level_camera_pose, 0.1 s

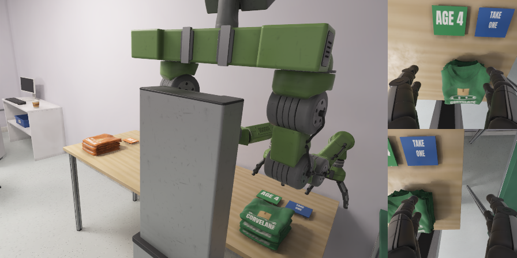R 614 539 883, -6 99 -9, 79 0 -61, 126, tips 19 -74 147, 18 74 146, -18 74 147, -18 -74 147. L 411 540 1040, -7 99 -8, 80 1 -61, 126, tips 19 74 147, 18 -74 147, -18 -74 147, -18 74 147. Base. Camera 733, 2 29 96, 100 -6 0
R654635471494599491579500439126t500500500i500500500m500500500r500500500 L603635510493599492580501439126t500500500i500500500m500500500r500500500 B500500500

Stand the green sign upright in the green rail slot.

R653635471t500499499m500500499r500500499 Lr500499500 B543504499
